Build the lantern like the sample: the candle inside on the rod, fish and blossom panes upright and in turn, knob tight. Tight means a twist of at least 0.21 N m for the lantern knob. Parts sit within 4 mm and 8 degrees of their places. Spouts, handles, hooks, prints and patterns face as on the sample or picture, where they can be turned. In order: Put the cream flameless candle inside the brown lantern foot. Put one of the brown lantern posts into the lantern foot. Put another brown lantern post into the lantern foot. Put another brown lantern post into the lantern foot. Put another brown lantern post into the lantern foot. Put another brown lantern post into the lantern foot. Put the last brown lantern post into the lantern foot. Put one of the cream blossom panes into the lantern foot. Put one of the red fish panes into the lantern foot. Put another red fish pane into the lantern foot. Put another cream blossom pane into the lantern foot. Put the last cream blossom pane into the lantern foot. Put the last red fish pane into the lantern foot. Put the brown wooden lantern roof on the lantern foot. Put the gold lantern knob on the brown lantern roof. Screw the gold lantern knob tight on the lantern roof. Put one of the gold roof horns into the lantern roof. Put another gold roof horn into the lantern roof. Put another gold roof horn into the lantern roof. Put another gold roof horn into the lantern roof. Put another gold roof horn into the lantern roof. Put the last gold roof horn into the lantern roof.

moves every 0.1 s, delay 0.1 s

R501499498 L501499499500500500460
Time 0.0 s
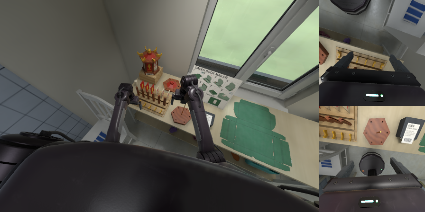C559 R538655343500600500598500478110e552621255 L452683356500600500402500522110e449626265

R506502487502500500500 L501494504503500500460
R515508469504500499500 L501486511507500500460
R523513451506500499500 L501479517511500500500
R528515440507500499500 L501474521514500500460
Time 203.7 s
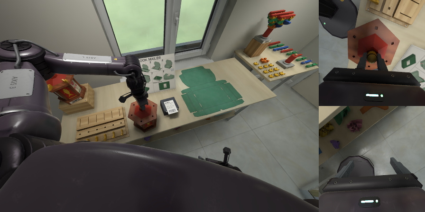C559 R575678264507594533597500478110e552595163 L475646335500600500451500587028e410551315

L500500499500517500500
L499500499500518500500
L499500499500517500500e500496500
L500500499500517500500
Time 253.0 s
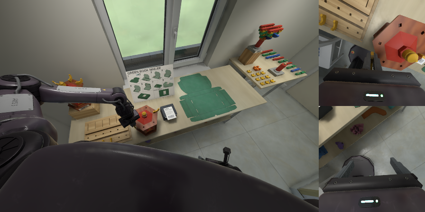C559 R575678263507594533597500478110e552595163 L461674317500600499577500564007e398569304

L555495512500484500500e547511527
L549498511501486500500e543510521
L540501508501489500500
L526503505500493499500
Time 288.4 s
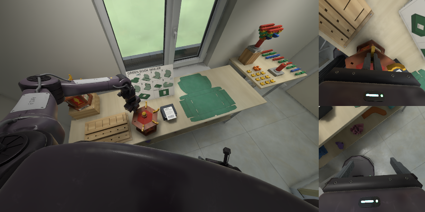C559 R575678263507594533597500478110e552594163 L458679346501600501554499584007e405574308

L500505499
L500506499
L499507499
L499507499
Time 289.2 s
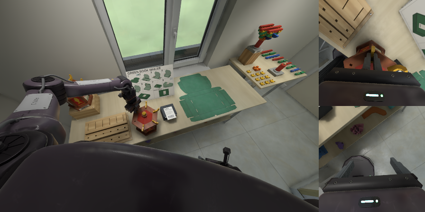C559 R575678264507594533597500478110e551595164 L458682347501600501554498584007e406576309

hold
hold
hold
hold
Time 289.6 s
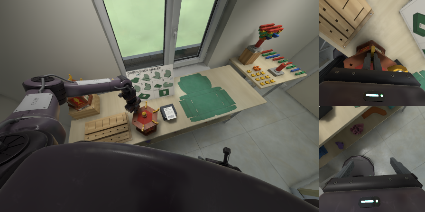C559 R575678263507594533597500478110e552595163 L458682347501600500554499584007e406576308

L499500499500500500519
hold
hold
hold
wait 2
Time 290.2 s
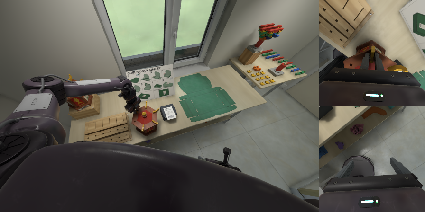C559 R575678263507594533597500478110e551595163 L458682346501600500554499584023e406575308

hold
hold
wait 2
L501487499
L501476499
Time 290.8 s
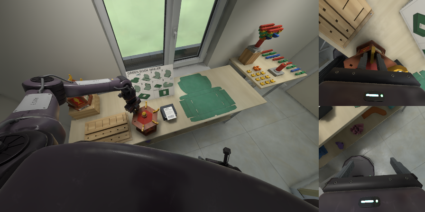C559 R575678263507594533597500478110e552594163 L458682346501600500554499584026e406575308

L500472499
L498475498
L492483494500502500500
L484492489500504500500
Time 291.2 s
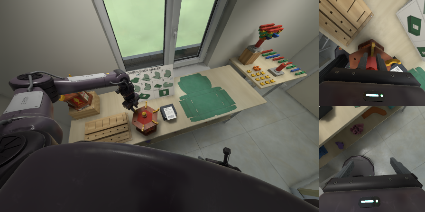C559 R575678263507594533597500478110e551594163 L457671346501600501554499584026e402571307

L471501481500506500500
L459508474500509500500
L452514469500510500500
L450517467500511500500
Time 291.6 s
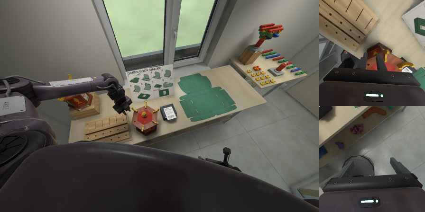C559 R575678263507594533597500478110e551594163 L443672337501600501563499577026e392568298

L450518467500511500500
L450519468500511501500
L451519468500511501500
L450519468500511500500
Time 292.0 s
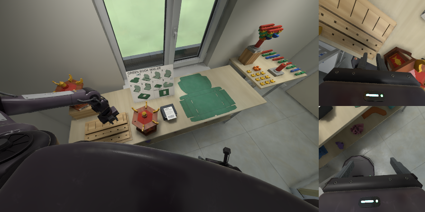C559 R576678264507594533597500478110e552595164 L421681323501600500575499566026e382564283

L449519468500511500500
L450519468500511500500
L451519469500511500500
L450519468501511500500
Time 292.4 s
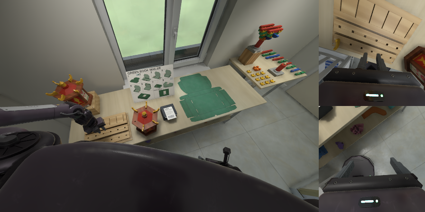C559 R576678264507594533597500478110e552595164 L398690310501600500585500552026e377559273

L450520468501511501500
L451520468500511501500
L456520471500510500500
L462519476500508500500
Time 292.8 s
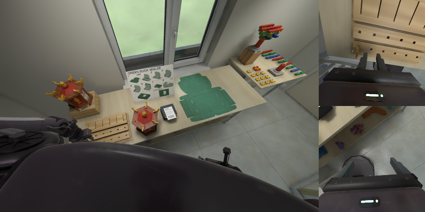C559 R576678264507594533597500478110e552595164 L376699296500600500593500537026e376558270

L474516483500506501500
L486514490500504501500
L495515495
L499517499e507516513
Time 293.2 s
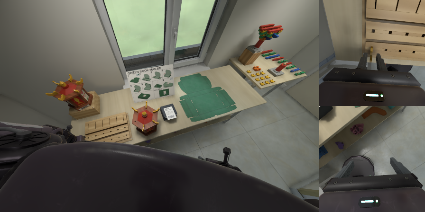C559 R576678264507594533597500478110e552595164 L366706290500600499596500529026e377563272

L501519499
L501519501
L500518498
L501515500
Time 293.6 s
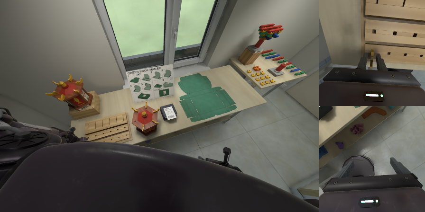C559 R576678264507594533597500478110e552595164 L366715290500600499596500530026e381571277

L501508499
L501502499
hold
hold
L500499499500500500474
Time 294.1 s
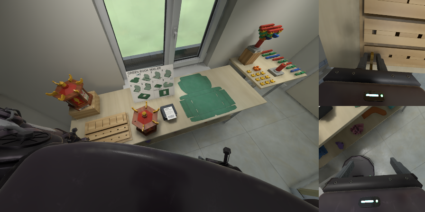C559 R576678264507594533597500478110e552595164 L366718290500600499595500530026e383575278

hold
L501499499
hold
hold
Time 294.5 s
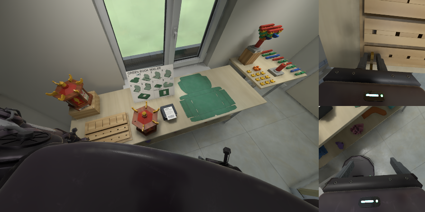C559 R576678264507594533597500478110e552595164 L366718290500600499595500530023e383575278

hold
hold
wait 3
L500489500
L500479500
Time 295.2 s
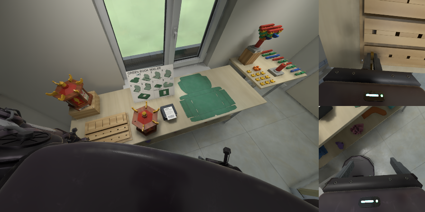C559 R576678264507594533597500478110e552595164 L366718290500600499595500530007e383575278

L502478500
L507481501501502500500
L517480506500507500500
L530479511500513500500
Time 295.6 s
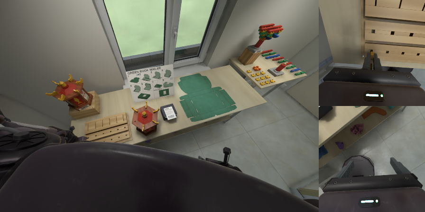C559 R576678264507594533597500478110e552595164 L367710290500600500596500529007e379567275

L542477516500518500500
L550476519500522500500
L554476520499523500500
L555477521499523500500
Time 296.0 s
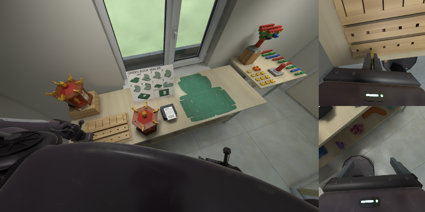C559 R576678264507594533597500478110e552595164 L384700297500600500600500503007e377560271

L555477521500524500500
L555478521500524499500
L555478521500524499500
L555478521500524500500
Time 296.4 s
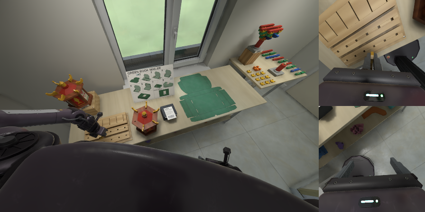C559 R576678264507594533597500478110e552595164 L408690306500600500594500467007e377560274

L556478521500523500500e513509528
L556478521500523500500e519510534
L555479521500524500500e522508537
L555480520500524500500e526508538
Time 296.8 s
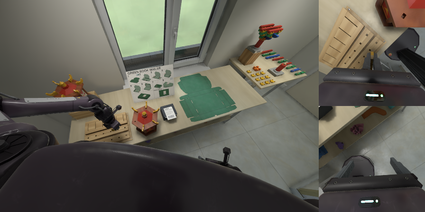C559 R576678264507594533597500478110e552595164 L429682315500600500579500439007e383564285

L549483518500521500500e527508534
L541488515500517500500
L529495509500512500500
L516501505500507500500
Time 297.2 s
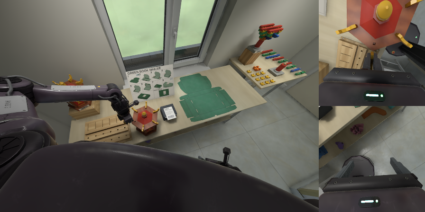C559 R575678263507594533597500478110e552595163 L453674324500600500552500414007e394567300

L506508502500503500500
L501512500
L500509499
hold
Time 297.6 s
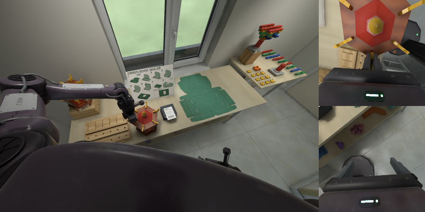C559 R575678263507594533597500478110e552595163 L457676326500600499546500411007e398570304

hold
hold
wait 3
L500500499
L500501499
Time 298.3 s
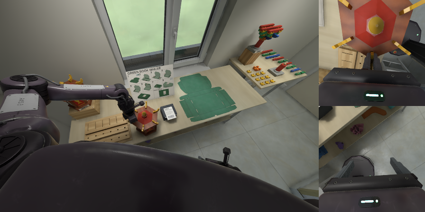C559 R575678263507594533597500478110e552595163 L457678326500600500546500411007e398570304

hold
L501501499
L501502499
L500504499
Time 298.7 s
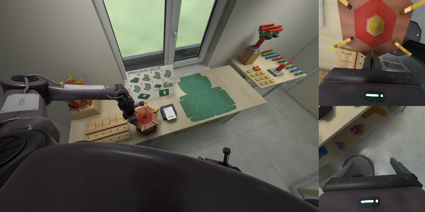C559 R575678263507594533597500478110e552595163 L457678326500600500546500411007e398570304

L500504499
L500504499
L500505499
L500506499
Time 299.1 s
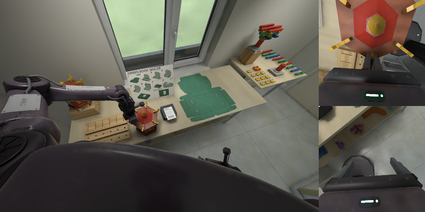C559 R575678263507594533597500478110e552595163 L457681326500600500546500411007e399571304

L500506499
L500506498
L500506498
L500508498
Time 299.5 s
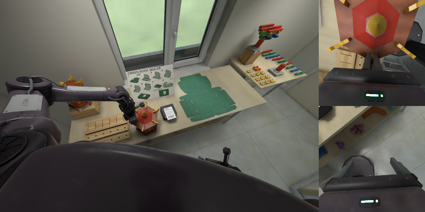C559 R575678264507594533597500478110e552595164 L457682326500600500546500411007e399572304

L500500500
L500499499
hold
hold
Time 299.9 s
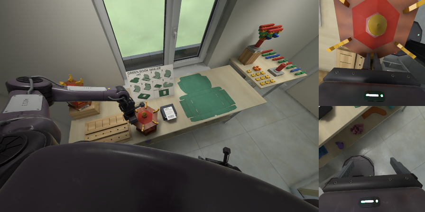C559 R575678264507594533597500478110e552595164 L457682326500600499546500411007e399572304

hold
hold
L500499499500500500519
hold
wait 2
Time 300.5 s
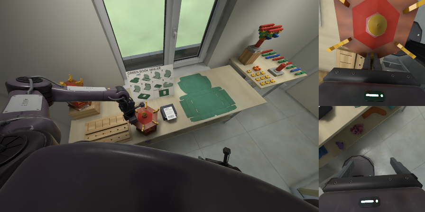C559 R575678263507594533597500478110e552595163 L457682326500600499546500411007e399572304

hold
hold
hold
hold
L501490498500500500540
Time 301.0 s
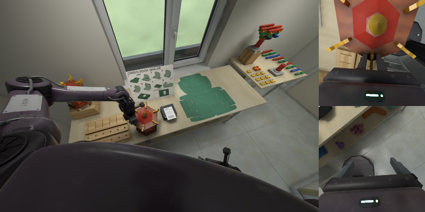C559 R575678263507594533597500478110e552595163 L457682326500600499546500411026e399572304

L501479498500500500540
L500468499500500500540
L500461499
L500458499
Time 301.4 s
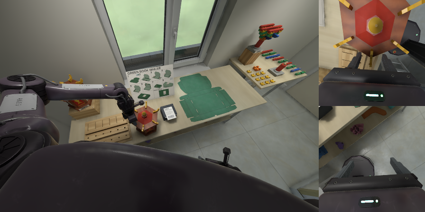C559 R575678263507594533597500478110e552595163 L457674326500600499546499411069e397569303

L500460499
L501468499
L501478499
L500490499
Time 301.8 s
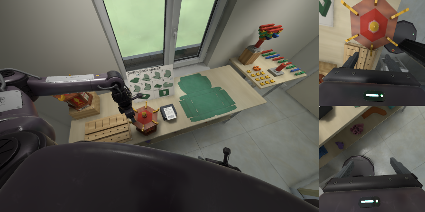C559 R575678263507594533597500478110e552595163 L457659326500600500546500411080e394563301

L500497499
hold
hold
hold
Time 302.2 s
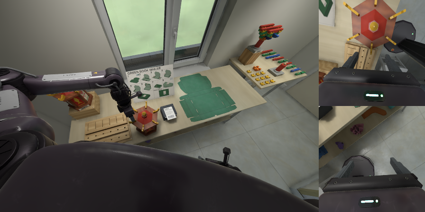C559 R575678263507594533597500478110e552595163 L457655326500600499546499411080e393562301

hold
hold
hold
hold
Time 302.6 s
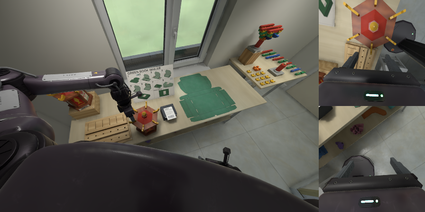C559 R575678263507594533597500478110e552595163 L457655326500600499546499411080e393562301

hold
